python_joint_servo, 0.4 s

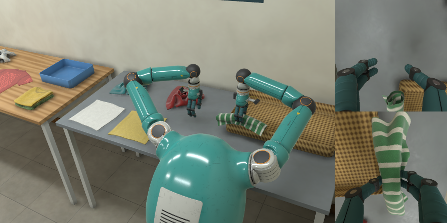R joints 133 47 -69 98 109 -100 -95, 460 -14 143, 0 1 -100, -100 4 0, 29, tips 0 -23 145, 12 23 146, -12 23 146. L joints 152 87 -100 118 -62 89 60, 434 230 139, 0 -1 -100, 100 1 0, 59, tips 0 39 146, 12 -38 147, -12 -37 147. Torso joints 331. Base. Camera -869 -465 1153, 69 46 -56, 50 -86 -10
right.servo_j([2.323, 0.822, -1.208, 1.709, 1.900, -1.739, -1.652])
right.gripper.move(0.029)
right.move_thumb(0.000, -0.023, 0.145)
right.move_index(0.012, 0.023, 0.146)
right.move_middle(-0.012, 0.023, 0.146)
left.servo_j([2.654, 1.513, -1.745, 2.061, -1.090, 1.559, 1.048])
left.gripper.move(0.059)
left.move_thumb(0.000, 0.039, 0.146)
left.move_index(0.012, -0.038, 0.147)
left.move_middle(-0.012, -0.037, 0.147)
torso.move(0.331)
base.move(0.000, 0.000, 0.000)

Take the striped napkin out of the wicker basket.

right.servo_j([2.326, 0.797, -1.201, 1.710, 1.899, -1.739, -1.665])
right.gripper.move(0.014)
right.move_thumb(0.000, -0.018, 0.144)
right.move_index(0.012, 0.020, 0.145)
right.move_middle(-0.012, 0.019, 0.145)
left.gripper.move(0.060)
